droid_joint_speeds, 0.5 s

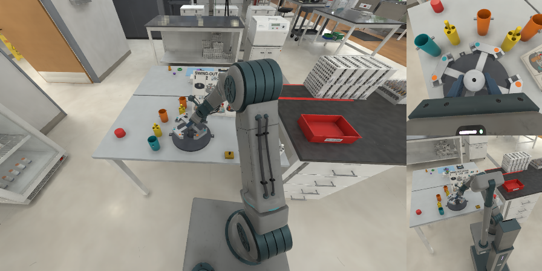R joints -22 32 -2 105 60 34 79, 569 297 123, 18 56 -81, 95 -30 0, 47. Torso joints 532. Base. Head 6 50. Camera 1 159 689, 64 7 -77, 11 -99 0

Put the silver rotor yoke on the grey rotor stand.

[0.03, 0.06, 0.04, 0.01, 0.05, -0.04, -0.09, 0.66, 0.000, 0.000, 0.000, 0.000, 0.00, 0.00]
